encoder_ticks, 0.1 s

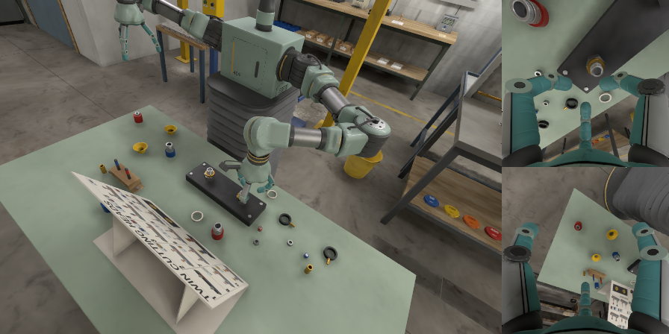R joints 123 68 -89 120 -120 143 89, 345 -350 310, 0 0 -100, 0 100 0, 142, tips 0 -82 147, 71 41 147, -71 41 147. L joints 89 59 -90 113 -126 108 -87, 447 309 102, 0 0 -100, -28 -96 0, 44, tips 0 31 132, 26 -15 132, -26 -14 132. Torso joints 345. Base. Camera 863 527 685, -62 -34 -71, -60 79 13
3448,2827,1031,3408,687,3680,3066,142,0,-82,147,71,41,147,-71,41,147,3056,2724,1026,3330,618,3274,1055,44,0,31,132,26,-15,132,-26,-14,132,345,0,0,2048

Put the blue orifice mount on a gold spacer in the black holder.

3448,2827,1031,3407,686,3680,3066,142,0,-82,147,71,41,147,-71,41,147,3037,2794,1035,3271,615,3264,1112,45,0,32,132,27,-15,132,-26,-15,132,345,0,0,2048
